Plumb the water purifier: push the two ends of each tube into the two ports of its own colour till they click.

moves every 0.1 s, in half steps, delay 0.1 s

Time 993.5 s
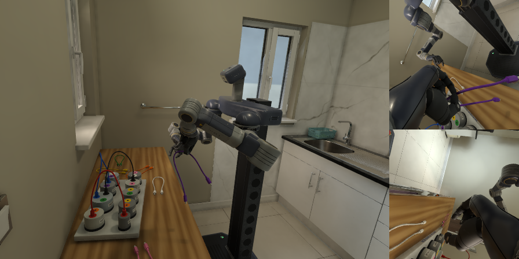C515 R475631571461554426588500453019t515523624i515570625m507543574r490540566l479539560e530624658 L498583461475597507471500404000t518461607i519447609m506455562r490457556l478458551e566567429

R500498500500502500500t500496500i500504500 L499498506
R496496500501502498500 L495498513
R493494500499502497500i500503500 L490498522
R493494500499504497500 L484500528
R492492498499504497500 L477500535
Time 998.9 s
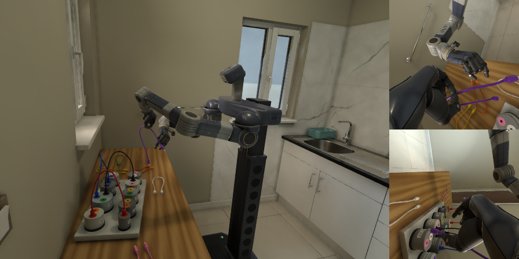C515 R451617566454568443565481426024t515519624i515574625m507543574r490540566l479539560e507613660 L438583551475597509467500405000t518461607i519447609m506455562r490457556l478458551e498555479

R491512483498502503500
R480526467497502505500
R475532460498502508500e480512479
R473532459497502510500e480512479
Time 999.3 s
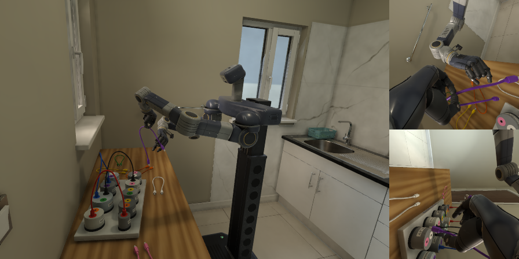C515 R447620562452566442565482426024t515519624i515574625m507543574r490540566l479539560e506615658 L438583551475597509467500405000t518461607i519447609m506455562r490457556l478458551e498555479

R473528463498502508500
R475522467
R478516471498500503500
R480512475
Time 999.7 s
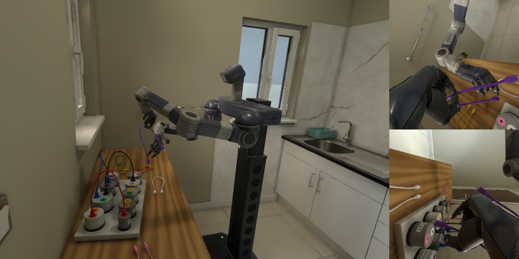C515 R440627554449563441565484426024t515519624i515574625m507543574r490540566l479539560e500618652 L438583551475597509467500405000t518461607i519447609m506455562r490457556l478458551e498555479

R488506484
hold
hold
hold
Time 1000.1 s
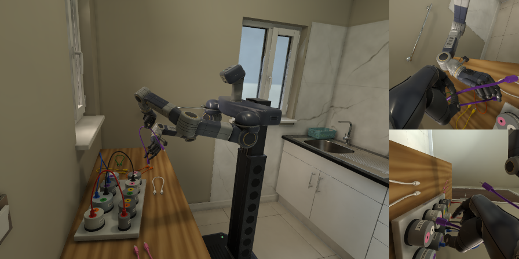C515 R438628552449562441565484426024t515519624i515574625m507543574r490540566l479539560e498618651 L438583551475597509467500405000t518461607i519447609m506455562r490457556l478458551e498555479

hold
Rt500504500i500496500
R501498498t500505500i500495500
R503496499i500495500
Rt500504500i500495500
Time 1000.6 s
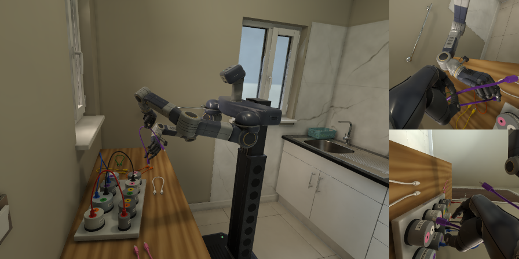C515 R438628552448562441565484426020t515522624i515571625m507543574r490540566l479539560e498618651 L438583551475597509467500405000t518461607i519447609m506455562r490457556l478458551e498555479

Rt500503500i500495500
Rt500503500i500495500
Rt500503500i500495500
Rt500504500i500495500
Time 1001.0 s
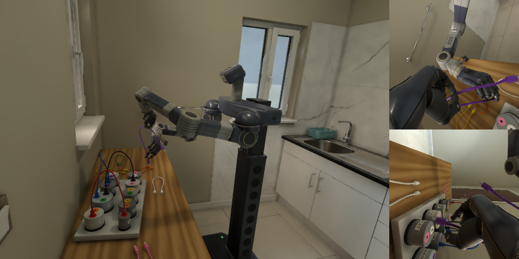C515 R438627552448562441565484426013t515526624i515566626m507543574r490540566l479539560e498618651 L438583551475597509467500405000t518461607i519447609m506455562r490457556l478458551e498555479

Ri501494500
Rt500504500i501494500
Rt500504500i501494500
Ri500494500
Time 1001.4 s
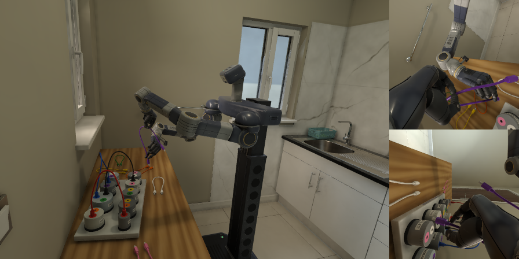C515 R438627552448562441565484426006t515530624i516559626m507543574r490540566l479539560e498618651 L438583551475597509467500405000t518461607i519447609m506455562r490457556l478458551e498555479

Rt499504500i500494500
Rt500504500i501494499
Rt500504500i501494498
Rt500505500i501494498
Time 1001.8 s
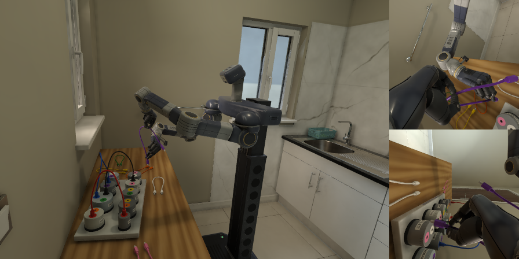C515 R438627552448562441565484426000t515534624i516553626m507543574r490540566l479539560e498618651 L438583551475597509467500405000t518461607i519447609m506455562r490457556l478458551e498555479

Rt500505500
Rt500506500i501495499
Rt500507500
Rt501511497i502490497m500500499r500500499l500500499
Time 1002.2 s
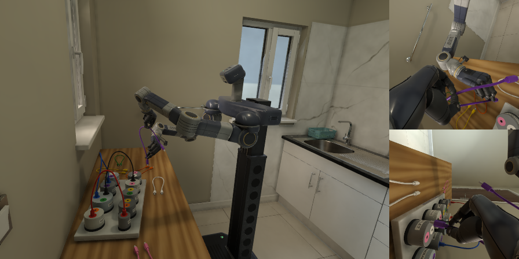C515 R438627552448562441565484426000t515536625i516553626m507543574r490540566l479539560e498618651 L438583551475597509467500405000t518461607i519447609m506455562r490457556l478458551e498555479

Rt502520492i503480492m500500497r500500497l500500497
Rt503527488i505473487
Rm500500497r500500497
Rm500500497r500500497l501501498
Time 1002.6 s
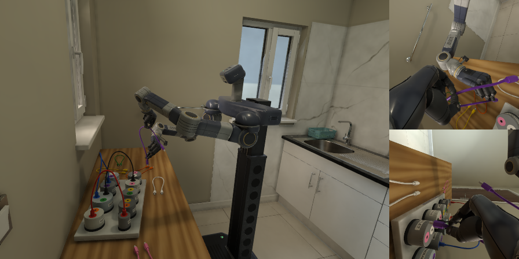C515 R438627552448562441565484426000t516536626i518552626m507543572r490540564l479539557e498618651 L438583551475597509467500405000t518461607i519447609m506455562r490457556l478458551e498555479

Rm500500497l501501498
Rm500500497r500500497l501501498
Rm500500497r500500497l500500498
Rm500500497l500500498
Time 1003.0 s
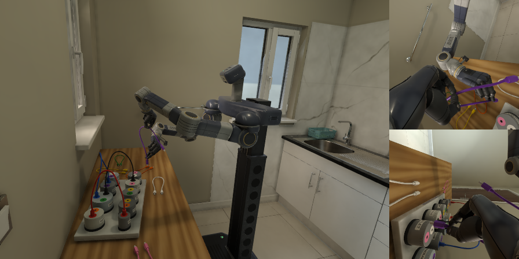C515 R438627552448562441565484426000t515536625i516553626m507543568r490540561l479540555e498618651 L438583551475597509467500405000t518461607i519447609m506455562r490457556l478458551e498555479

Rm500500497r500501497l500500498
Rm500500497l500501498
Rm500501498
Rm500501498r500501499l500501499
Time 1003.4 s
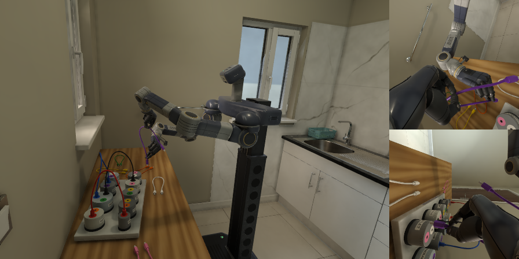C515 R438627552448562441565484426000t515536625i516553626m507543564r490541557l479541552e498618651 L438583551475597509467500405000t518461607i519447609m506455562r490457556l478458551e498555479

Rl500501499
Rm500501499r499501499
Rr499501499
hold
Rr500501499
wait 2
R479498484502504501500r500501500 L497508477504502509500
R454498467502510504500e456480480 L492518454510506519500e518522445
R437498452504512505500e444476470 L486528428514510529500e530538425
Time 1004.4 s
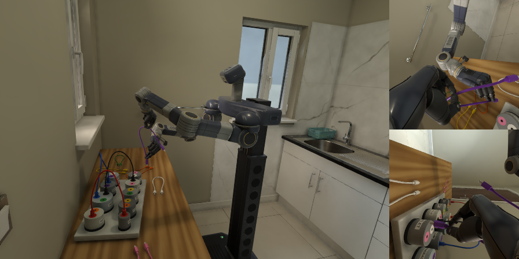C515 R436627551448562442564484425000t515536625i516553626m507545563r490543556l478542551e497618650 L438584550473596510467500406000t518461607i519447609m506455562r490457556l478458551e498556477

R430500446504514505500e441476462 L483534414517512535500e535554419
R425498445501516505500e441476454 L481536413518512536500e540566426
R424496447501516505500e445476452 L480534415520514537500e540570438
R424498447503516506500e446476446 L480536415517514538500
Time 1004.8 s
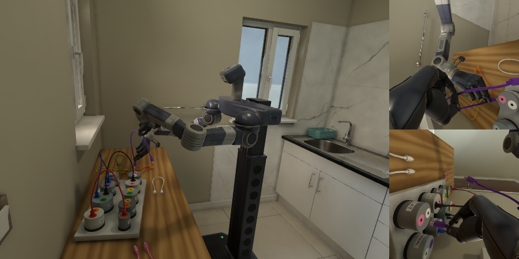C515 R420627540440562449557488418000t515536625i516553626m507545563r490543556l478542551e484612642 L432590533452585524459503409000t518461607i519447609m506455562r490457556l478458551e506566460

R426498448501516505500e451476442 L480536415517512538500
R432502454501512505500e459480442 L480538415517512538500
R441506459502508504500e468484443 L479538416517512538500
R452512468501506503500e475492447 L481532429514510531500
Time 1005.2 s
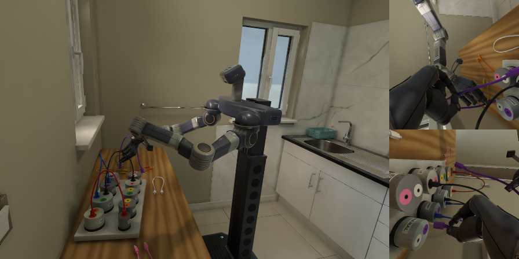C515 R404628530433561457548491413000t515536625i516553626m507545563r490543556l478542551e473607631 L426598515434564540450502414000t518461607i519447609m506455562r490457556l478458551e514582451

R461512475e483496453 L486524448511508525500
R479508488e490498469 L494512474505506515500
hold
hold
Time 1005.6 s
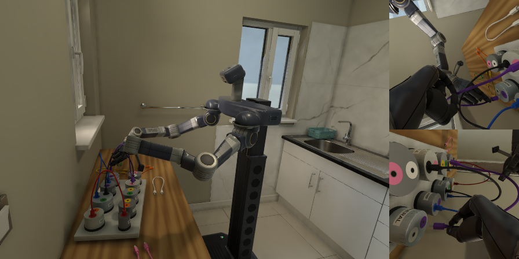C515 R395630524432561459546492412000t515536625i516553626m507545563r490543556l478542551e470605622 L422603504427547550444500417000t518461607i519447609m506455562r490457556l478458551e517591450

R503498502
L502498501
hold
R499498502
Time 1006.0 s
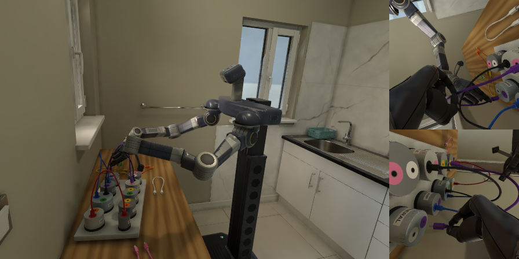C515 R395630524432560459546492412000t515536625i516553626m507545563r490543556l478542551e470605622 L422603504427547549444500417000t518461607i519447609m506455562r490457556l478458551e517590450

hold
hold
hold
R503500502496500495500
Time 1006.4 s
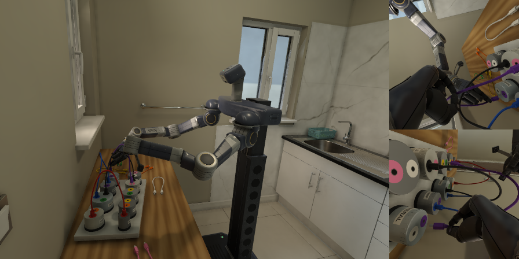C515 R394630524432560459546492412000t515536625i516553626m507545563r490543556l478542551e470605622 L422603504427547549444500417000t518461607i519447609m506455562r490457556l478458551e517590450

R502504504490500490500
R501506503488500484500
R500508504488500484500
R501508503491500488500
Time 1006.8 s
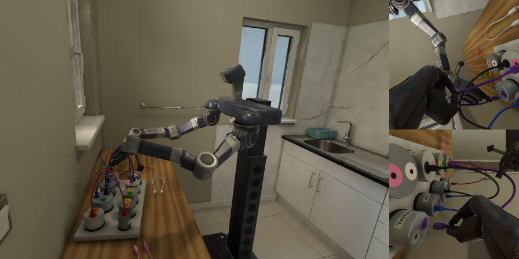C515 R394631525436563456545484412000t515536625i516553626m507545563r490543556l478542551e470607621 L422603504427547549444500417000t518461607i519447609m506455562r490457556l478458551e517590450

R502508504495500493500
R502504501
R502500501498500499500
hold
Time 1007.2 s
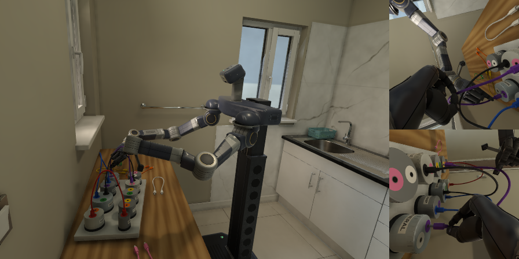C515 R394633525440564453544477413000t515536625i516553626m507545563r490543556l478542551e471609619 L422603504427547549444500417000t518461607i519447609m506455562r490457556l478458551e517590450

hold
hold
hold
R503498502
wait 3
R502504501503500499500
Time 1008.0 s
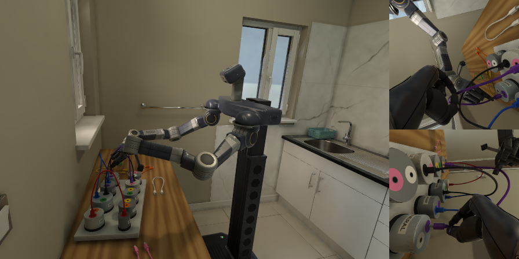C515 R394633525440564452544477413000t515536625i516553626m507545563r490543556l478542551e471609619 L422603504427547549444500417000t518461607i519447609m506455562r490457556l478458551e517590450

R500510500504500498500
R501514498
R503514499
Rt503527489i505474488
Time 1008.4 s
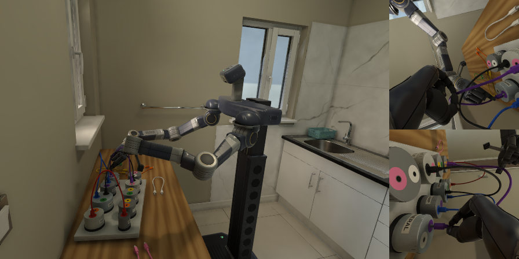C515 R394635525441565453544478413000t515536625i516553626m507545563r490543556l478542551e471609619 L422603504427547549444500417000t518461607i519447609m506455562r490457556l478458551e517590450

Rt502522492i504480491
Rt501516495i502485495m500500502r500499501l500499501
Rt501512496i502489496m500499504r500499503l501499502
Rm500499505r500498504l501498503
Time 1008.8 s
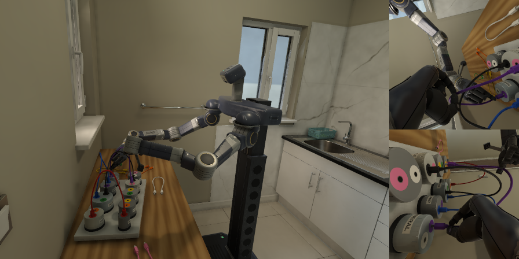C515 R394635525440565453544478413000t515537625i516553626m507545563r490543557l478542551e471609618 L422603504427547549444500417000t518461607i519447609m506455562r490457556l478458551e517590450

Rl501499503
Rm500500503r500499503
Rl500500502
R502512501
R501518503
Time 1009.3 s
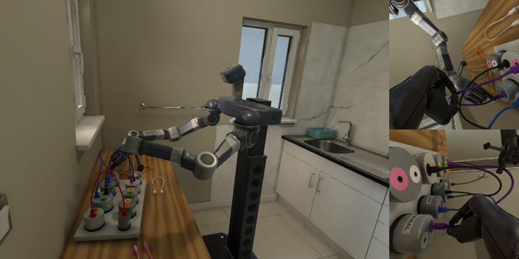C515 R394635525440565453544478413000t515536625i516553626m507544569r490541561l479540555e471609618 L422603504427547549444500417000t518461607i519447609m506455562r490457556l478458551e517590450

R501524503
R501528503t502511497
R502526504
hold
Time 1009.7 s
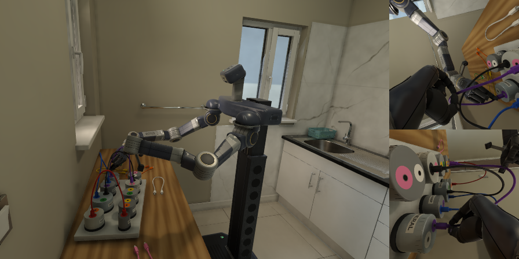C515 R394637525440565453544477413000t510539624i516555626m507544569r490541562l478540556e471610617 L423602504427547549444500417000t518461607i519447609m506455562r490457556l478458551e517590450

R501516503t506510497i502486495
Rt507511497i503484495r500500499
Rt507512497i503483494m500500499l500500499
R501510503t507509497i502486495m499500500l501500500
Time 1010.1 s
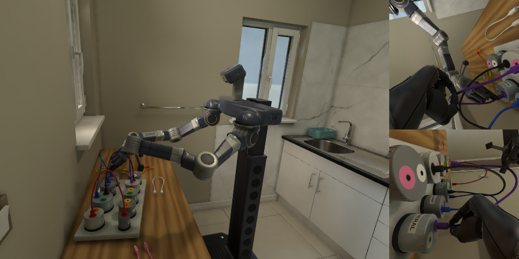C515 R394638525440565453544477413000t508540624i516555627m507544569r490541561l478540556e471611617 L423603504427547549444500417000t518461607i519447609m506455562r490457556l478458551e517590451

R502502501t507499500i500497498m500500502r500500502l500500501
R500500500t507490500i499508499m500499505r500498503e493490500
Rt507488501i499511499m500500505r500498503l500500503
R502498501504500505500t505488501i499512499m500500503r500499503l500500502
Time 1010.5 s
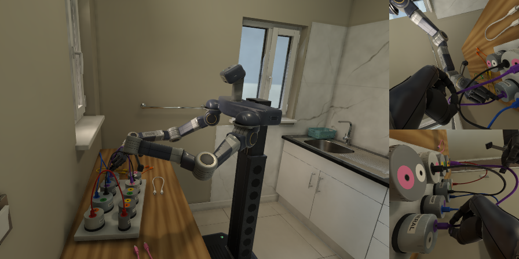C515 R394638525441566453544478413003t514533624i516560625m506543573r490539564l478540557e471609618 L422603504427547549444500417000t518461607i519447609m506455562r490457556l478458551e517591450

R503494499506500513500t501494500
R504494498510502519500t500498500i500502500l500499501
R502498497513502526500r500501502
R500498496513502526500
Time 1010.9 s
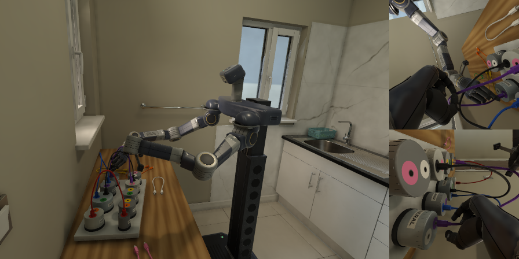C515 R393637525432560459545490411013t515528624i515567625m506544574r490539565l478539559e471609620 L422603504427547549444500417000t518461607i519447609m506455562r490457556l478458551e517591450

R502498497510502522500r500502502l501500501
R504496498505500515500
R503498499503500506500r500501500
Rr500500499
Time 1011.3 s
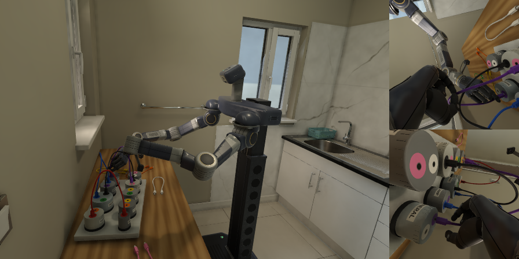C515 R393637524425554462545499411013t515528624i515566625m506544574r490541567l479539560e471609621 L422603504427547549444500417000t518461607i519447609m506455562r490457556l478458551e517591450

Rr500499499
hold
R504498500t500505500i500496500
R510498499
R510498499i500496500
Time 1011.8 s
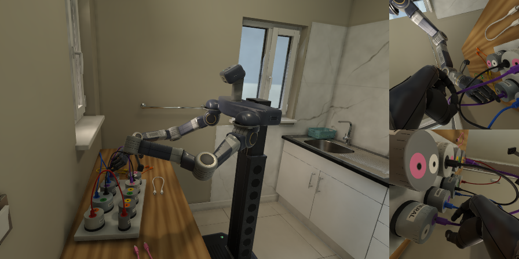C515 R393637524425555462545500411008t515531624i515564625m506544574r490540566l479539560e471609621 L422603504427547549444500417000t518461607i519447609m506455562r490457556l478458551e517591450

Rt500504500i500495500
Rt500504500i500495500
Ri501495500
Rt500504500i501495500
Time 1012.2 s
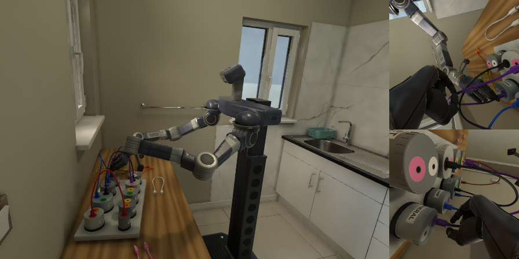C515 R394637524425555462545500411002t515535624i516559626m506544574r490540566l479539560e472609621 L422603504427547549444500417000t518461607i519447609m506455562r490457556l478458551e517591450

Rt500504500i501495500
Rt499504500i500495500
Rt500504500i501494500
Rt500505498i501494498
